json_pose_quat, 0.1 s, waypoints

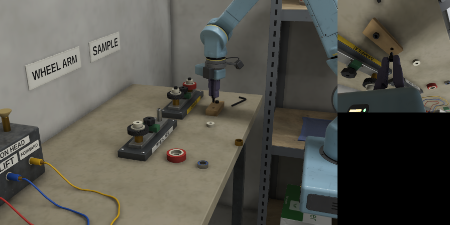R 478 -97 922, 1 0 -100, -86 51 -1, 10. Camera 190 1119 1337, 33 -87 -36, -94 -34 -3
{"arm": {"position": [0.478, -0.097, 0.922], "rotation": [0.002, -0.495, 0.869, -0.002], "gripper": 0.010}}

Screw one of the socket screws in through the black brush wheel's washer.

{"arm": {"position": [0.478, -0.097, 0.947], "rotation": [0.004, -0.491, 0.871, -0.003], "gripper": 0.000}}
